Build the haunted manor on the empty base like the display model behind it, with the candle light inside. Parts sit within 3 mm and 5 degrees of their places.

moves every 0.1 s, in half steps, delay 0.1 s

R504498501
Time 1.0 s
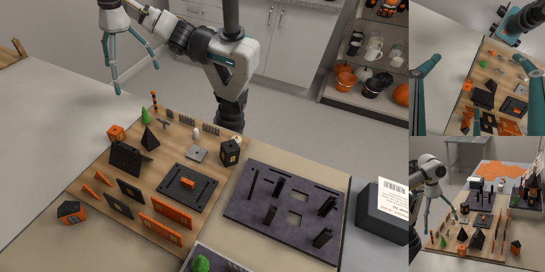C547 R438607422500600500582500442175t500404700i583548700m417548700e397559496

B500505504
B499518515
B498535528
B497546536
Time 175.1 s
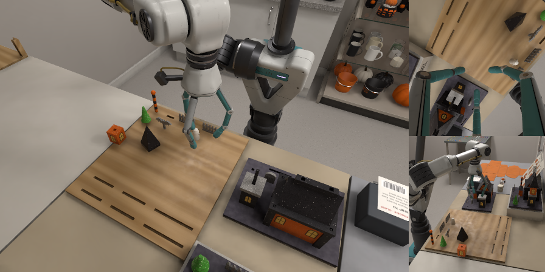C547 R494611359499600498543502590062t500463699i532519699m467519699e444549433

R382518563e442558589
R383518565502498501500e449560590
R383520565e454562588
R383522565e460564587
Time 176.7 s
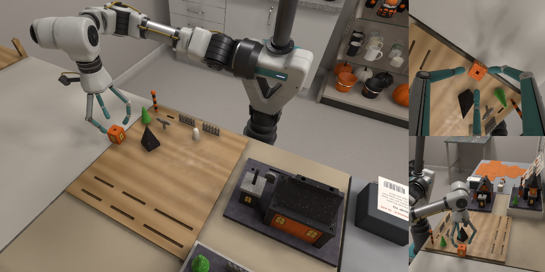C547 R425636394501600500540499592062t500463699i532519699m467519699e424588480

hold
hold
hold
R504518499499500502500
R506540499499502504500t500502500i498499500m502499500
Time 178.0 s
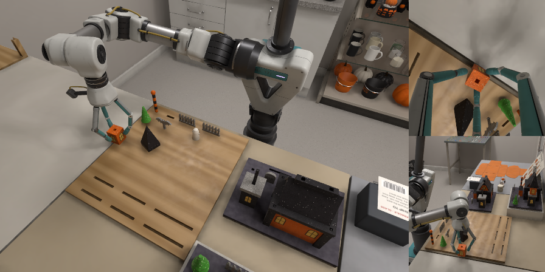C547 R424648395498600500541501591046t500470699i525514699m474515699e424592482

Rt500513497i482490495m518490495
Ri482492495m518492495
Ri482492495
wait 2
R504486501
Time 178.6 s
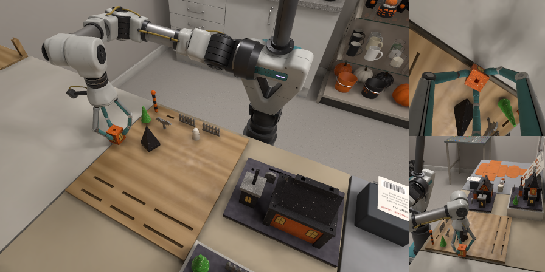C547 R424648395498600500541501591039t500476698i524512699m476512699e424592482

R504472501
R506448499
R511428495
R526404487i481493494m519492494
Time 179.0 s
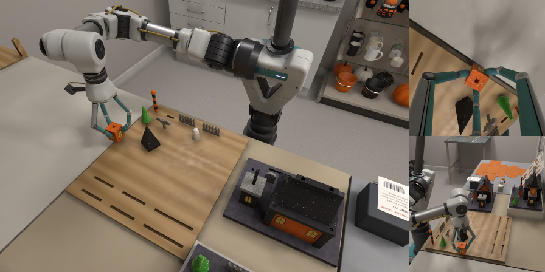C547 R425643395498600500541501591039t500476698i524512699m476512699e424591482

R542388479
R564382467
R582390456e509428440
R598406448502502500500e514424432
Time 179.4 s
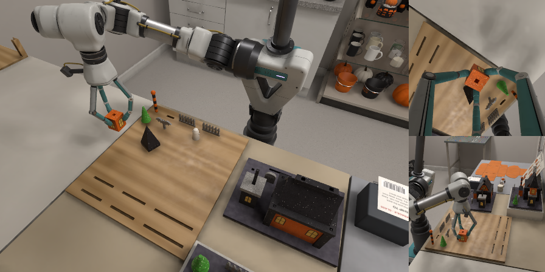C547 R431626391498600500541501591039t500476698i524512698m476512699e424584476

R609418441e518424427
R618434439e521430422
R622444436e525434419
R625456433e529438418
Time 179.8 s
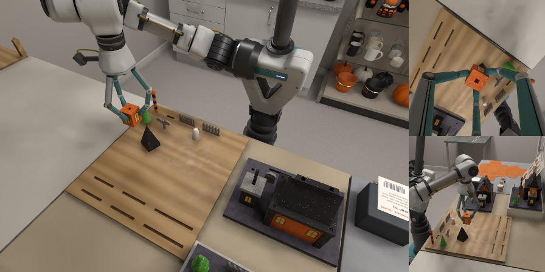C547 R449613381498600501541500591039t500476698i524512698m476512699e427570463

R627464432501502498500t500508498m520493494e533442413
R629470430e539446410
R629474432e543450409
R629476432e549452409
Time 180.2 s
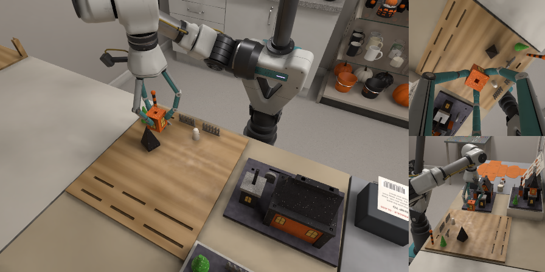C547 R470607370499600502542499591039t500476698i524512698m476512699e433559448

R629478432500502498500e554456406
R629480432e561460406
R629482430e566464405
R631482431500502498500i480494494m520493494e573466407
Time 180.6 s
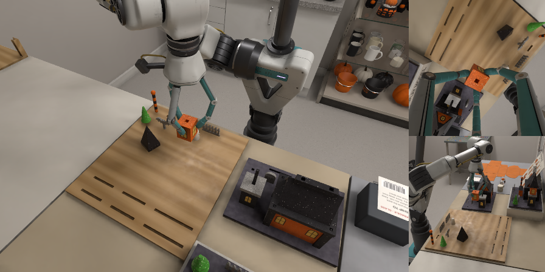C547 R491604358499600502543498590039t500476698i524512698m476512699e443550432

R631484431e577472406
R631488431e581478407
R629494432501500498500e586484410
R627506432
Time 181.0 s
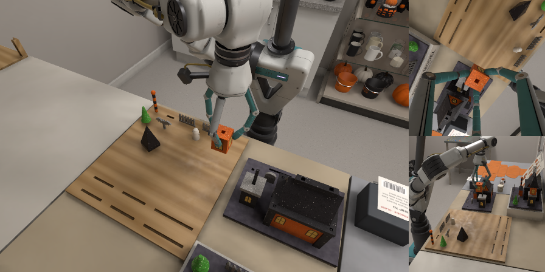C547 R512602347500600503544498590039t500476698i524513698m476512699e457544416

R618516437
R588532455500502498500
R553542474
R524534490m521494494
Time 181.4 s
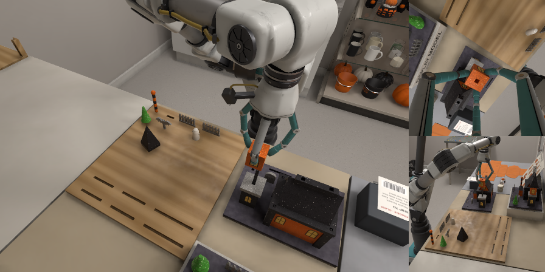C547 R531605337501600504544496590039t500476698i524513698m476512699e472543402

hold
hold
hold
hold
R502500501499500502500
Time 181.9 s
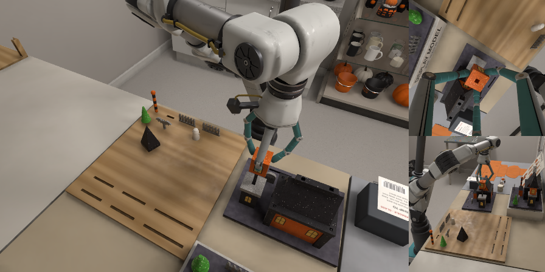C547 R532609336501600503544497590039t500476697i524513698m476513699e472545400

R501504504497500503500
R501508506
R501512506
R502514501
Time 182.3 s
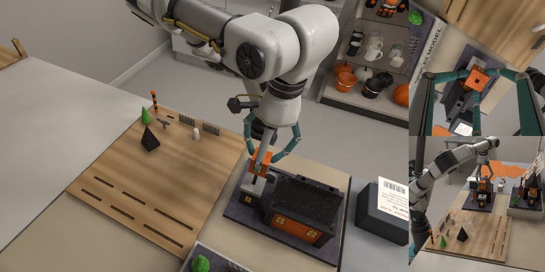C547 R532610337500600502544498590039t500476697i524513698m476513699e472544401

R502514501
R502514501
R502510501
R502506501
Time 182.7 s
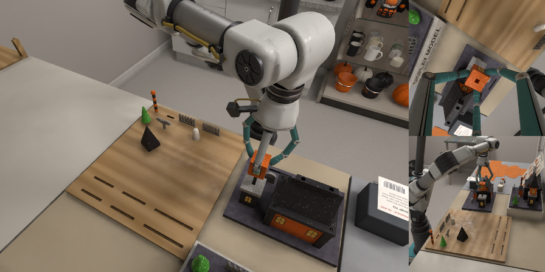C547 R532612337500600502544498590039t500476697i524513698m476513699e471545401

hold
Rt500507499i479494494m521494494
hold
R502498501500500502500
hold
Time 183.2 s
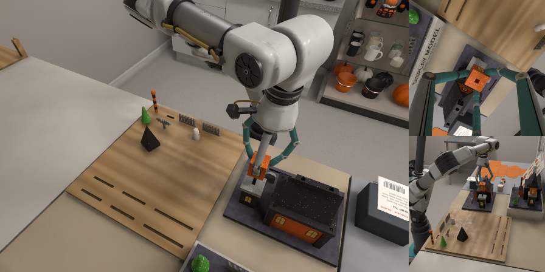C547 R532613337500600502544498590039t500476698i524513698m476513699e471545401

hold
R502516501
R502532501
R502550501
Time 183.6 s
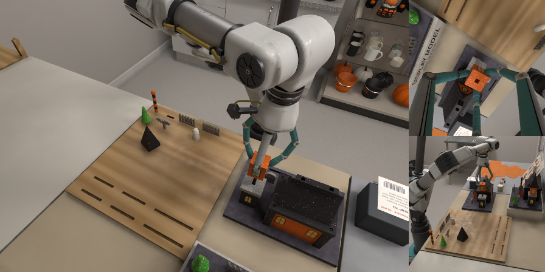C547 R532613337499600502544499590039t500476698i524513698m476513699e471545400

R502556501e489516490
R502554501
R502544501
R502530501
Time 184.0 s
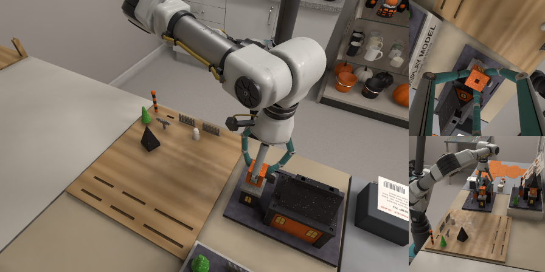C547 R532622337499600502544499590039t500476698i523513698m476513699e470548399

hold
hold
hold
Rt500504499i484496496m516496496
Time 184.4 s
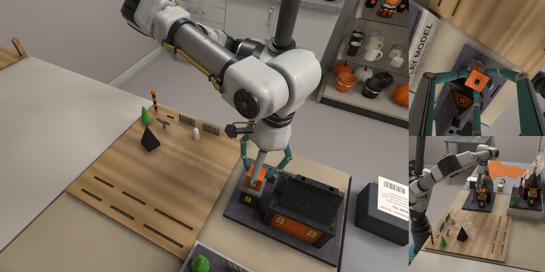C547 R532626337499600502544498590039t500476698i523513698m476513699e469549398

Rt500501500i495499499m505499499
Rt500499500i501500500m499500500
Rt500499500i501501500m499501500
Rt500498500i501501500m499501500
Rt500498500i502501500m499501500
Rt500494500i504502500m497503500
Rt500494500i504502500m497503500
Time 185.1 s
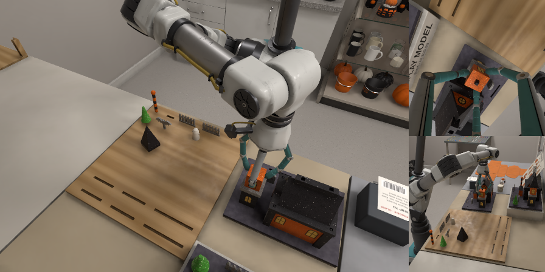C547 R532626337499600502544499590046t500473698i526515699m473514699e469549398

Rt500495501
Rt500497501
Ri500501501
Ri500501501
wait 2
R502486501
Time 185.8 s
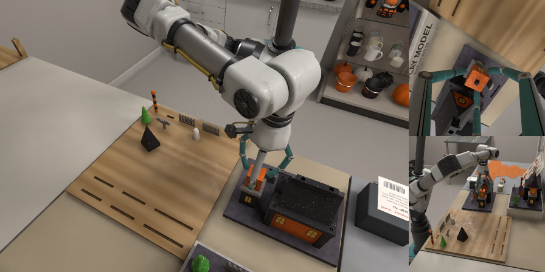C547 R532626337499600502544499590055t500466699i530517700m470517699e469549398

R502472501t500497501i503501500m497502501
R504454501t500492501i507504500m493504501
R501444504t500492500
R481442515500504500500m496502500
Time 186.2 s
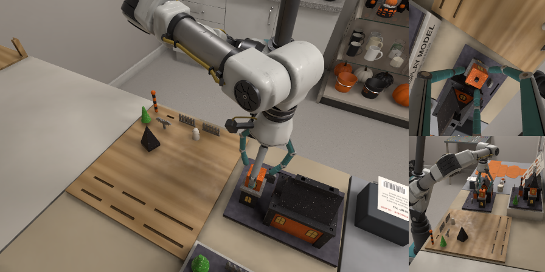C547 R532621337499600502544499590066t500461700i534520700m466520700e469548399

R455446532498508500500
R425460554498512500500
R402478570500514500500e421500586
R390494578500516500500e415508594
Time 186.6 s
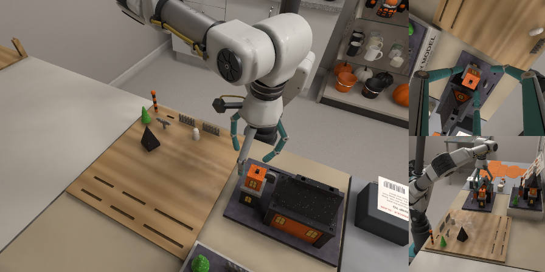C547 R524614342499600501548499588071t500458699i536521700m463521700e465545405

R386504579500518500500
R388510580500518502500
R388514580500518502500
R388518580500516502500e426538606
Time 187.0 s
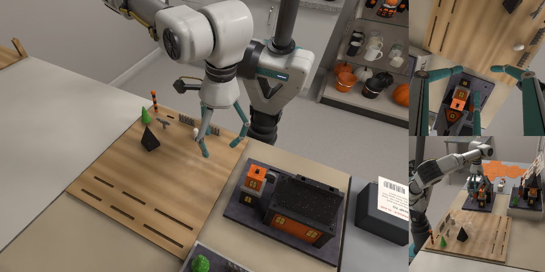C547 R504614355500600501557500582071t500458699i536521700m463521700e450547422

R388520578500516502500e430544607
R388520580500516500500e437550609
R390522580500518500500e441556610
R388522580500518502500
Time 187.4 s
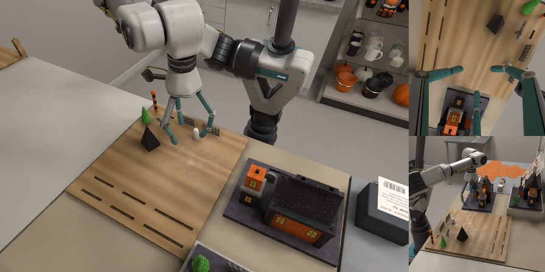C547 R485618368500600500564500576071t500458699i536521700m463521700e438554440

R390524578500518502500
R390526578500516502500
R395528574500516502500e462586592
R411528564500514502500e470580578
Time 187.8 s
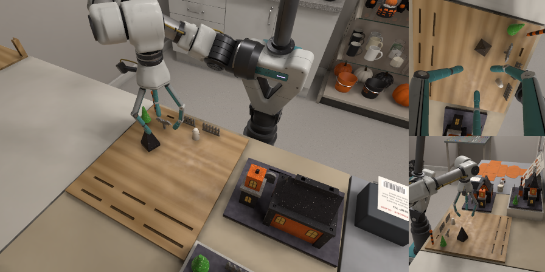C547 R465622381500600500572500570071t500458699i536521700m463521700e430565458

R432526548502510501500
R462518528
hold
hold
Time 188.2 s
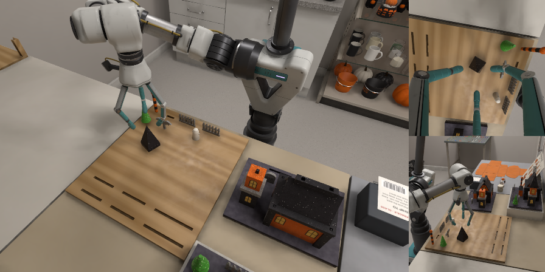C547 R454627388500600500576500566071t500458699i536521700m463521700e426576469

R502498501
hold
hold
R502522501498502499500
R502546501
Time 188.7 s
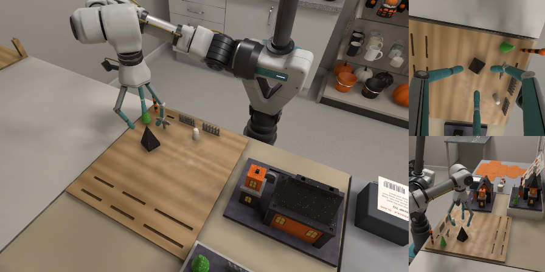C547 R454627389500600501576500565071t500458699i536521700m463521700e425576469

R500572502
R502582500
R502590500
R504590499t500503500i497499500m503499500e493530512
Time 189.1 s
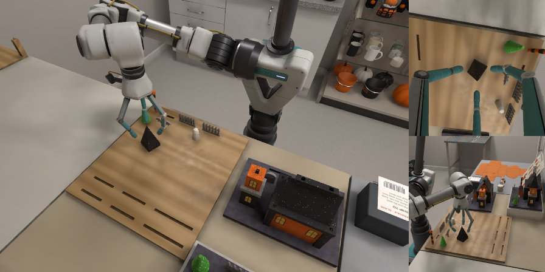C547 R454639389500600500576500565071t500458699i536521700m463521700e424581471

R502582501t500505500i496497500m505497500
R504568501t500505500i496497500
R504542501i497498499m503498499
R504522501t500507499i490495498m510495498
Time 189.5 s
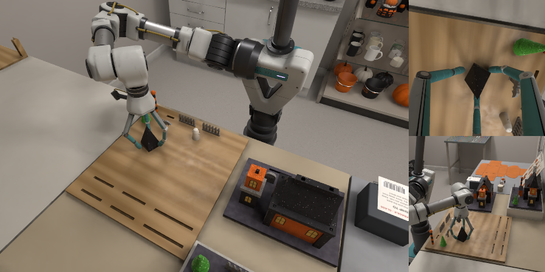C547 R454652389500600500576500565062t500463699i532518700m468518700e423585472

R502504501t500501500i499500500m501500500
R502498501t500501501m500500501
Rt500504501
Rt500505500
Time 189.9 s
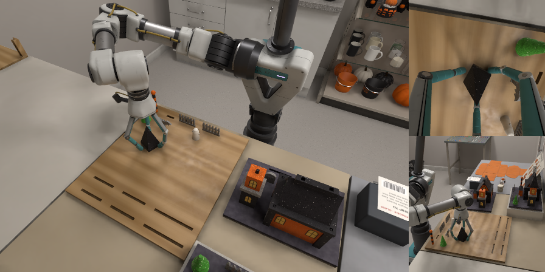C547 R454654389500600500576500565057t500465700i531518699m470517700e423586472

Rt500506499
Rt500504499i494496499m507496499
Rt500502500i498499500m503499500
Ri499500500
Rt500506499i492497499m508496498
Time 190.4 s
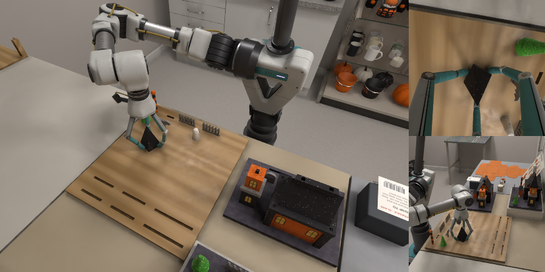C547 R454654389500600500576500565051t500472700i530517699m471516700e423586472

Rt500512496i485492496m516491495
Rt500515495i480488494m520488493
Rt500513496i480489494m520489494
Ri480490495
Rt500510498i480491495m520491495
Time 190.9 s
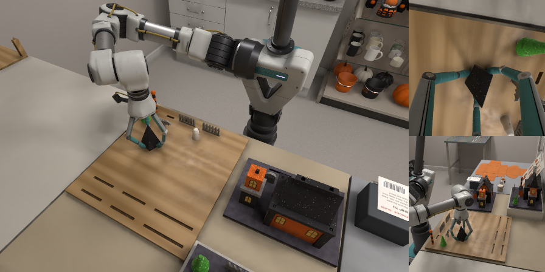C547 R454654389500600500576500565045t500476698i529515699m473514699e423586472

hold
hold
R502486501
R506474499
R520458489500498500500i479492495
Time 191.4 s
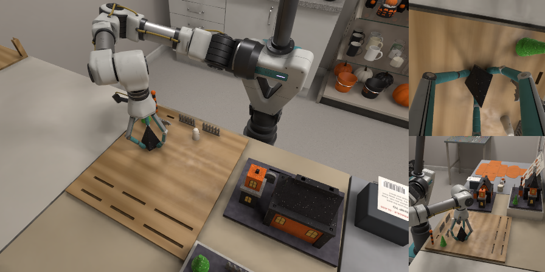C547 R454654389500600500576500565045t500476698i529515699m473514699e423586472

R537450476500494500500
R563440457502490500500m521492495
R585434443502488500500e515434414
R601432433502486500500e522424401
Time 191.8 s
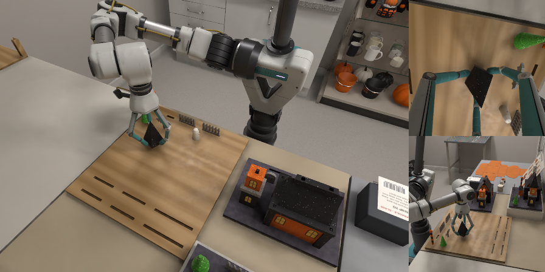C547 R458647385500600500574500567045t500476698i528516699m473515699e424581467

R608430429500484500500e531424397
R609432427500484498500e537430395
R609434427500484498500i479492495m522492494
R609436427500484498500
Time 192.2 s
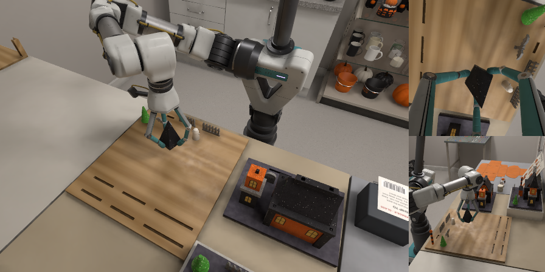C547 R475636374500600501568499573045t500477698i528516699m473515699e429568449

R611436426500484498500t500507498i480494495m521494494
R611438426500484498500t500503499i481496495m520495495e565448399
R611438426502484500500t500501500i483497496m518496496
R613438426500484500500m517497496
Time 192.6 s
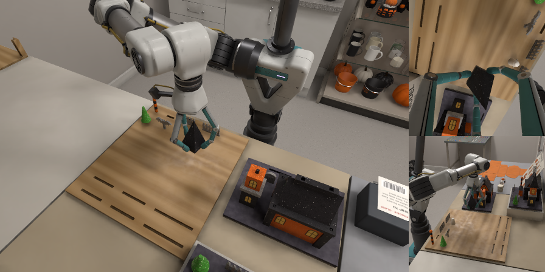C547 R493625362501600501561498579043t500480697i528515699m473515699e438558431

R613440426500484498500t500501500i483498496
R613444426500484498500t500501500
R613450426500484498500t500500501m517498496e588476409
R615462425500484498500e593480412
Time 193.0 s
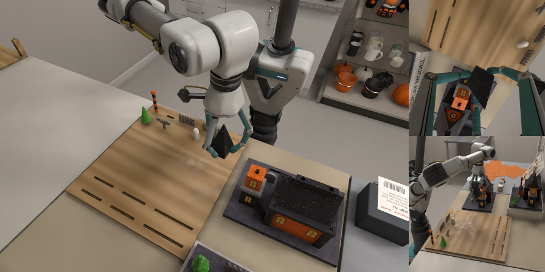C547 R509617351501600502555498584043t500479698i528516699m473515699e452550414

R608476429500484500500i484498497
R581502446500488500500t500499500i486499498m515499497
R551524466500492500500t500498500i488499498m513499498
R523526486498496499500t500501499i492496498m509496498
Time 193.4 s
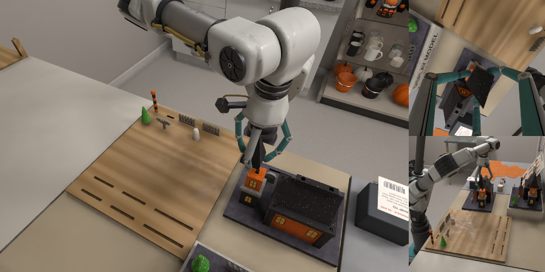C547 R529611337501600503546497589044t500478699i529516699m473515699e468547400

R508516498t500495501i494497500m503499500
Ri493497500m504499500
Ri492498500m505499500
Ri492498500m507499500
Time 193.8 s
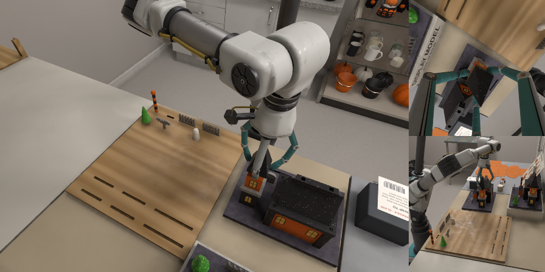C547 R532615336502600502544497590048t500474699i529514700m471514700e469549398

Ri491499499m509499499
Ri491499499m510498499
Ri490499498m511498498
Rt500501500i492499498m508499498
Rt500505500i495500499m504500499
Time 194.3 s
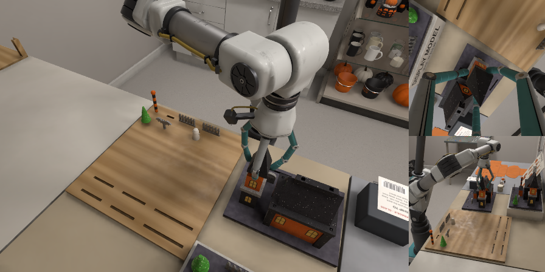C547 R532615336502600502544497590048t500473700i528514701m471514701e469549398

Ri496500499m503500499
Rt500502499i494498498m507498498
Rt500505498i487494497m514494497
Rt500510496i480490494m521490494
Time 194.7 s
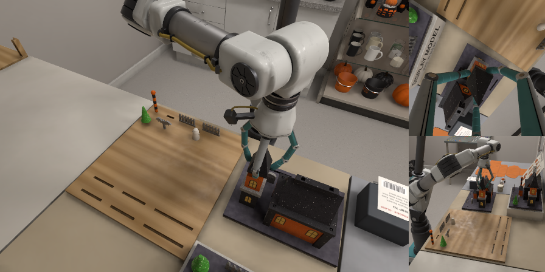C547 R532615336502600502544497590045t500477699i528514700m471514700e469549398

Rt500512496i476489493m524489493
hold
hold
R500498500497506503500i476490493
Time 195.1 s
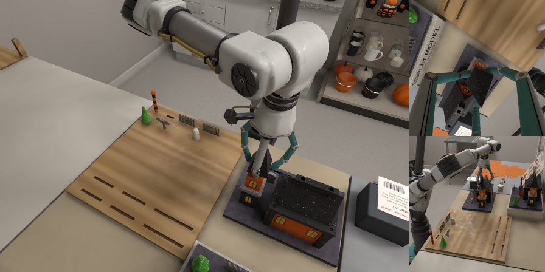C547 R532615336502600502544497590042t500479698i527513700m472513700e469549398

R498500500493510506500
R498502500493510506500
R500506500
hold
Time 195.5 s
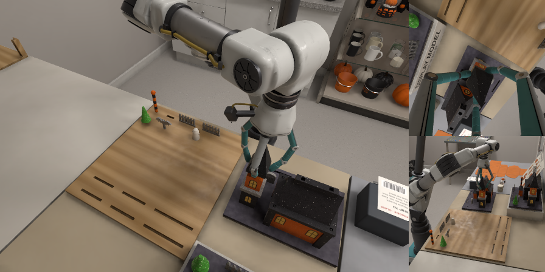C547 R531615336500600500548500588042t500479698i527513700m472513700e469548399

hold
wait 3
R502500501t500509498i476491493m524490493
R502502501
hold
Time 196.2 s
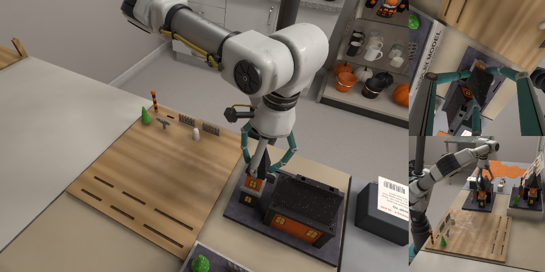C547 R531616335499600499549501587042t500479698i527513700m472513700e469548399

R504502501
hold
R504502501
hold
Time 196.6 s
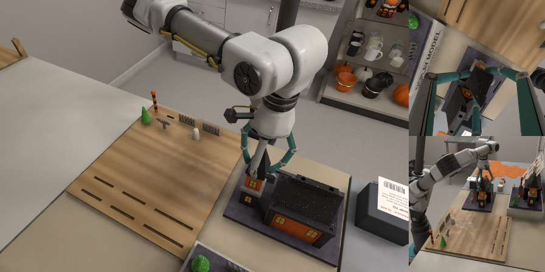C547 R531616335499600499549501587042t500479698i527513700m472513700e469548399

R502502501
Ri475492493m525491493
R502502501
hold
